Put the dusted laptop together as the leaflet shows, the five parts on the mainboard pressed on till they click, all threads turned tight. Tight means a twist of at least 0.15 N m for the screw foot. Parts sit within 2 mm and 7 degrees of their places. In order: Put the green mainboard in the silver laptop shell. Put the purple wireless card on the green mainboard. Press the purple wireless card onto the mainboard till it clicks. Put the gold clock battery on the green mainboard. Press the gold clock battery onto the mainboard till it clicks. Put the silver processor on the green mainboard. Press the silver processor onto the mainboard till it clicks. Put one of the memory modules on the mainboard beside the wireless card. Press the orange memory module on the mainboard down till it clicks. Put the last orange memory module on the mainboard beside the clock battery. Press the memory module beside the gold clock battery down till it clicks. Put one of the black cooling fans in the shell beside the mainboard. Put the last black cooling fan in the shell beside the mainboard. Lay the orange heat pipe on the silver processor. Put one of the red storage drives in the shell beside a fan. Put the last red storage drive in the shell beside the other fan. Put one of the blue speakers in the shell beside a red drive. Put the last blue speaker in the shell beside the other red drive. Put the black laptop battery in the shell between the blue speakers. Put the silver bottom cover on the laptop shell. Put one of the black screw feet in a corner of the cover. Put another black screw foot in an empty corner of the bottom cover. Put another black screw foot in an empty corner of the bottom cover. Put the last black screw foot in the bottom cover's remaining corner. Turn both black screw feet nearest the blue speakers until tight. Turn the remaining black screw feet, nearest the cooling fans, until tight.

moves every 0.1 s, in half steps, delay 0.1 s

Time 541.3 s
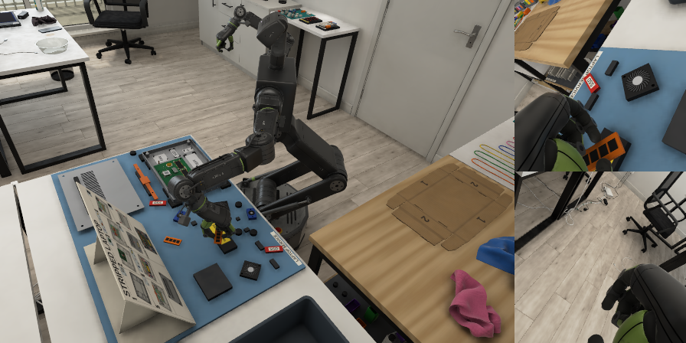C539 R472682739500600500421500439017t517524607i517570608m507543574r490540566l479539559e557666748 L494717433501600500400501495010t518471607i518436608m506456565r490458558l478459553e520662483

L504498501500500502500 B457508541
B467506531
B483503517
hold
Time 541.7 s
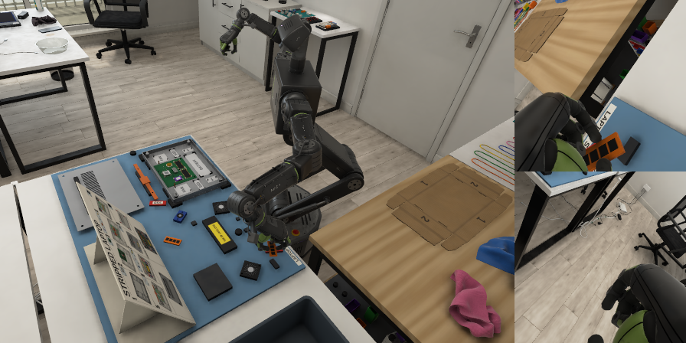C539 R478681726499600500428499430017t517524607i517570608m507543574r490540566l479539559e558666745 L534717425499600500401499484010t518471607i518436609m506456565r490458558l478459553e554661478

hold
hold
hold
hold
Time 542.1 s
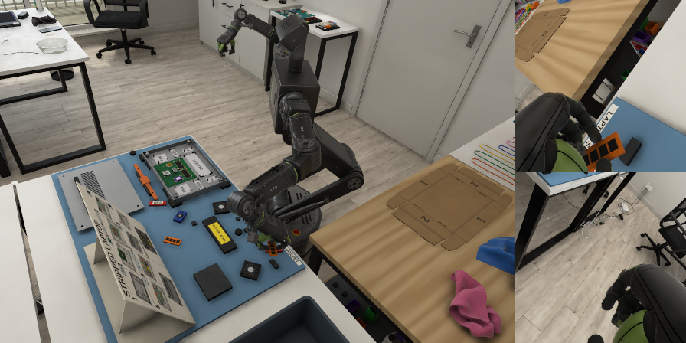C539 R475682726500600500428500430017t517524607i517570608m507543574r490540566l479539559e558666745 L532717425500600500401500484010t518471607i518436609m506456565r490458558l478459553e556662478

hold
hold
hold
L486484511500510500500
